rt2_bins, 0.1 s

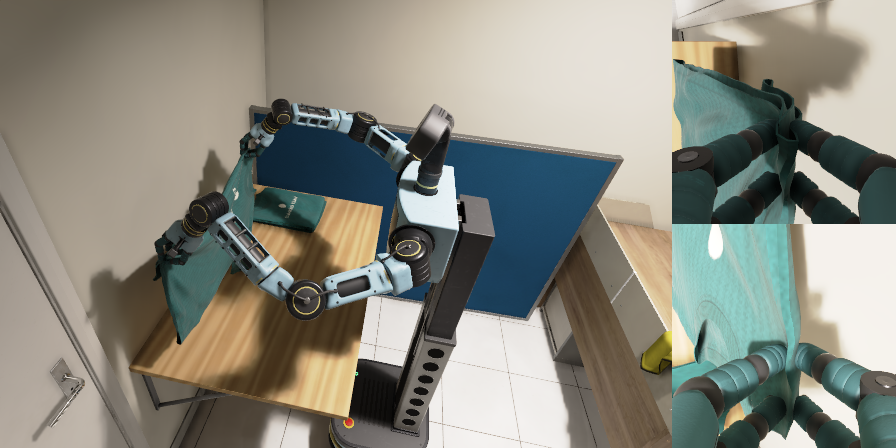R 689 -281 502, 60 0 -80, 80 0 60, 0, tips 18 -4 132, 19 12 133, -19 10 133, -19 -6 133. L 691 296 503, 60 0 -80, 80 -1 60, 0, tips 19 8 131, 19 -8 132, -19 -8 132, -19 8 132. Base. Camera 179 992 1259, 9 -78 -62, -98 -18 8

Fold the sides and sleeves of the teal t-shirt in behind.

0 136 128 131 129 126 128 255 128 128 128 128 128 128 128 128 128 128 128 128 136 128 131 127 126 129 255 128 128 128 128 128 128 128 128 128 128 128 128 128 128 128
